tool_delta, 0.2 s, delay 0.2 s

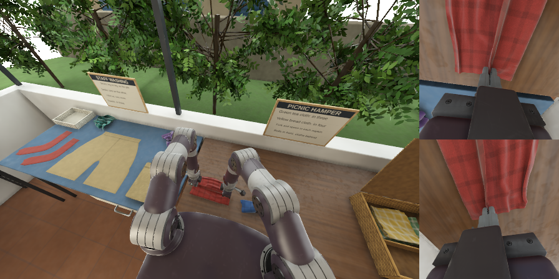R 111 921 340, 0 100 0, 29 0 96, 2. L -96 922 413, 1 100 0, -29 1 -96, 6. Base. Head 15 48. Camera 957, 0 75 67, 100 0 0

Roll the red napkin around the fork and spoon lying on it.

R500503506500501500514 L500497509500500500510 B500500500
